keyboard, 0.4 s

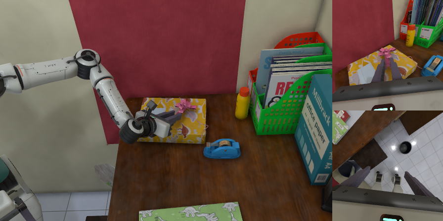R -423 735 328, 0 100 0, -71 0 -70, 128. L -16 818 858, 52 45 72, 81 0 -59, 19. Camera 920, -4 68 73, 100 6 0

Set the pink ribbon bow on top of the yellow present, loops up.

L> a1 f25 w2 x2
